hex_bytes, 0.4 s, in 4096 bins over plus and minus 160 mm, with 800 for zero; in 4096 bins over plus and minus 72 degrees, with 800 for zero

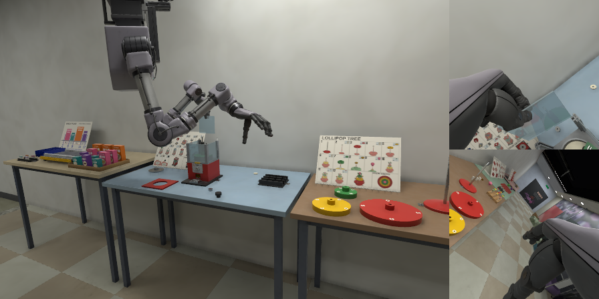R 124 170 1078, 14 92 -36, 83 -31 -46, 96, tips 15 -12 123, 26 105 124, 5 106 125, -16 106 122, -40 102 103. L -122 124 1735, 5 100 6, -53 8 -85, 0, tips 15 -40 124, 21 -52 126, 5 -53 125, -12 -43 56, -28 -40 51. Base. Camera 524, -1 20 98, 100 4 0

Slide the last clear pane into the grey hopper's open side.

80080080080080080000080080080080080080080080080080080080080080080080B8128F6800800800FFF8008008008008008008008008008008008008008008007FD803800
